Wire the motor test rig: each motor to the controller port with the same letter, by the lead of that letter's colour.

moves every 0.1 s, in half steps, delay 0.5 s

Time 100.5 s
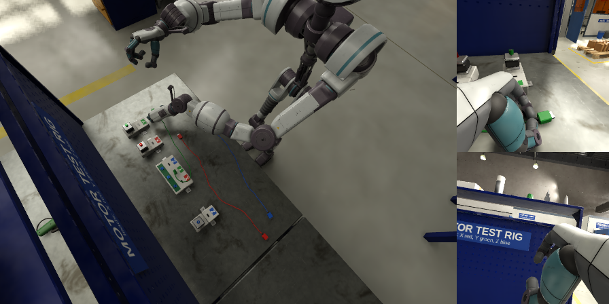C567 R428674415473565429432435466018t524531634i525585635m509554593e492714558 L419775422466584542577500564000t525456633i528436636m509445593e563727365

Lm500500496
Lt504472482i507526478m500500496
Lm500500496
Lm500500496
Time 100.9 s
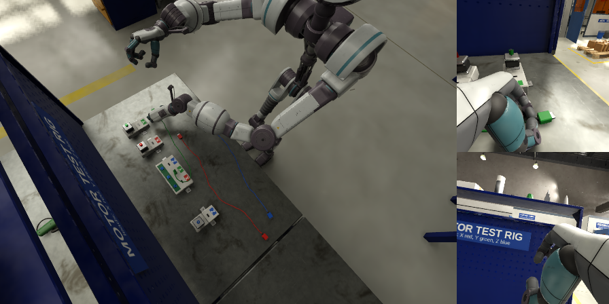C567 R428674415473565429432435466018t524531634i525585635m509554593e492714558 L419775422466584542577500564000t525455633i528436636m509445592e563727365

L498504499
L498500499m500500496
L498496499
L500492500t503473483i506526479m500499497
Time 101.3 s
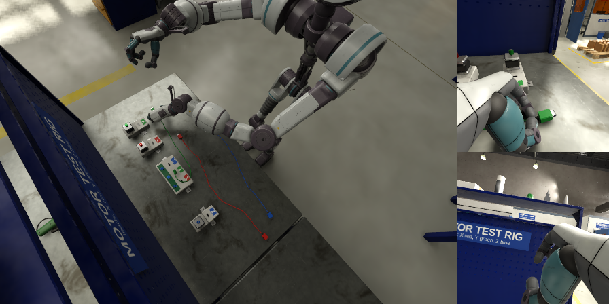C567 R428674415473565429432435466018t524531634i525585635m509554593e492714557 L419775422466584542577500564000t526453633i528437636m509445586e563727365

L500484500t503477486i506523482m500499497
L502478501t502480488i505520485m500499497
L502472501t501484491i504517488m500499497
L500468500t501486493i503515490e494486488
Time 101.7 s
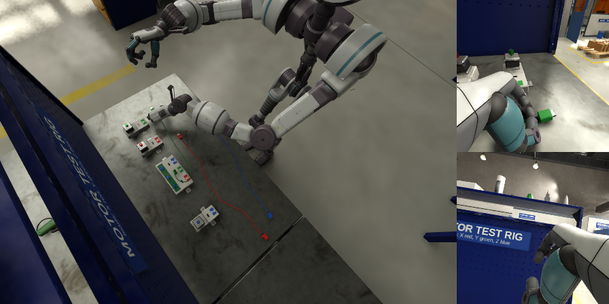C567 R428674415473565429432435466018t524531634i525585635m509554593e492714557 L419775421466584542577500564000t525453633i528437636m509445582e563727365

L498472499m500500501
hold
hold
hold
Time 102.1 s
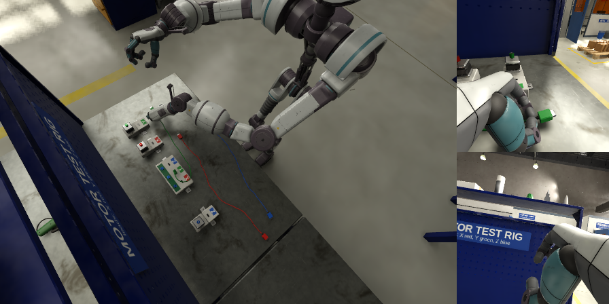C567 R428674415473565429432435466018t524531634i525585635m509554593e492714558 L419771421465584542577500564000t525453633i528436636m509444577e563726364

hold
hold
L500500500
hold
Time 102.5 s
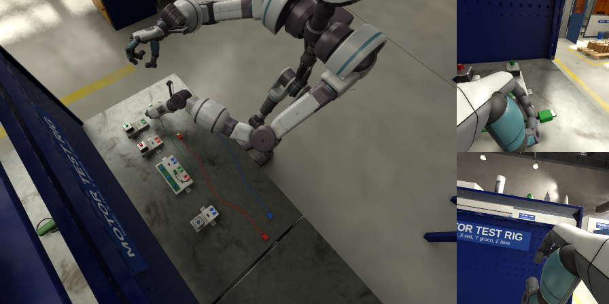C567 R427674415473565429432435466018t524531634i525585635m509554593e492714557 L419767421466584542577500564000t526453634i528436636m509444578e562724362

L502498501
hold
L500500500
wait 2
L500454500493506502500
L499410502485512503500e481454472
